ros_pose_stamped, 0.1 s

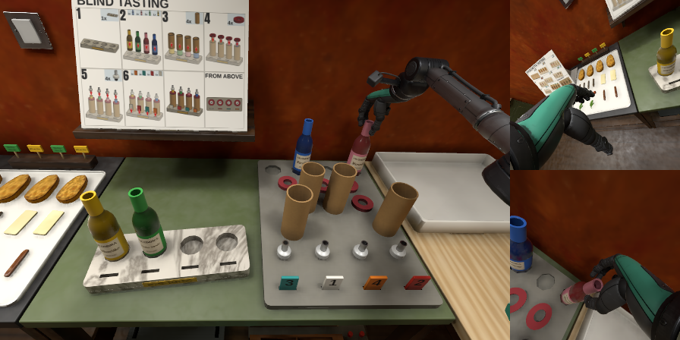R 616 -600 188, 1 1 -100, 97 -26 0, 38, tips 15 20 124, 24 73 125, 7 73 125, -10 41 67, -22 39 60. L 431 369 242, 0 0 -100, -100 0 0, 96, tips 15 12 123, 21 -106 124, 4 -106 125, -13 -107 122, -28 -104 102. Base. Head -22 33. Camera 125 -33 537, 72 -31 -62, -37 -93 4
right_pose: {position: {x: 0.6161, y: -0.6001, z: 0.1876}, orientation: {x: -0.794, y: -0.608, z: -0.007, w: 0.003}}
right_gripper: {position: 0.0383}
right_thumb: {thumb_x: 0.0154, thumb_y: 0.0200, thumb_z: 0.1242}
right_index: {index_x: 0.0236, index_y: 0.0730, index_z: 0.1255}
right_middle: {middle_x: 0.0065, middle_y: 0.0735, middle_z: 0.1250}
right_ring: {ring_x: -0.0098, ring_y: 0.0405, ring_z: 0.0665}
right_little: {little_x: -0.0215, little_y: 0.0393, little_z: 0.0596}
left_pose: {position: {x: 0.4309, y: 0.3692, z: 0.2417}, orientation: {x: 0.707, y: -0.707, z: 0.000, w: 0.000}}
left_gripper: {position: 0.0960}
left_thumb: {thumb_x: 0.0151, thumb_y: 0.0120, thumb_z: 0.1231}
left_index: {index_x: 0.0211, index_y: -0.1057, index_z: 0.1242}
left_middle: {middle_x: 0.0040, middle_y: -0.1062, middle_z: 0.1253}
left_ring: {ring_x: -0.0125, ring_y: -0.1069, ring_z: 0.1215}
left_little: {little_x: -0.0281, little_y: -0.1044, little_z: 0.1022}
base: {forward: 0.0000, left: 0.0000, turn_left: 0.000}
head: {pan: -0.376, tilt: 0.580}

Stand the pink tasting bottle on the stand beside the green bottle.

right_pose: {position: {x: 0.6160, y: -0.6000, z: 0.1880}, orientation: {x: -0.794, y: -0.608, z: -0.007, w: 0.002}}
right_gripper: {position: 0.0172}
right_thumb: {thumb_x: 0.0154, thumb_y: 0.0310, thumb_z: 0.1242}
right_index: {index_x: 0.0236, index_y: 0.0610, index_z: 0.1255}
right_middle: {middle_x: 0.0065, middle_y: 0.0615, middle_z: 0.1250}
right_ring: {ring_x: -0.0098, ring_y: 0.0407, ring_z: 0.0666}
right_little: {little_x: -0.0214, little_y: 0.0395, little_z: 0.0588}
left_pose: {position: {x: 0.4308, y: 0.3693, z: 0.2417}, orientation: {x: 0.707, y: -0.707, z: 0.000, w: 0.000}}
base: {forward: 0.0001, left: 0.0000, turn_left: 0.000}
head: {pan: -0.374, tilt: 0.578}
